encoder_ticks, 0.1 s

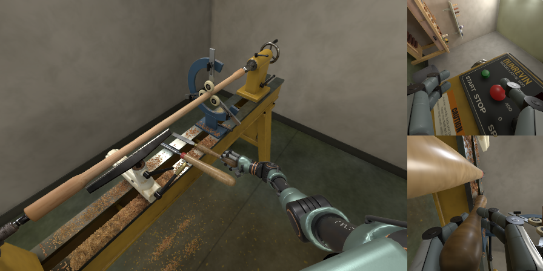R joints 24 18 32 -68 52 70, 635 -282 918, 75 59 -29, 31 8 95, 13, tips 0 -18 145, 12 11 143, -12 13 144. L joints -55 24 95 -82 -99 -65, 62 593 1053, 13 96 26, 39 -29 87, 90, tips 0 54 145, 12 -53 147, -12 -53 147. Torso joints 896. Base. Head -17 46. Camera 128 -24 1659, 66 -20 -72, -29 -96 0
2317,2248,2410,1275,2642,2839,13,0,-18,145,12,11,143,-12,13,144,1427,2322,3128,1119,924,1304,90,0,54,145,12,-53,147,-12,-53,147,896,0,0,2048,1853,2570

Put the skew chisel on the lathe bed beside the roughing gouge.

2335,2245,2378,1258,2641,2835,0,0,1,136,12,5,141,-12,1,140,1428,2323,3128,1119,924,1303,90,0,54,145,12,-53,147,-12,-54,146,896,0,0,2048,1853,2570
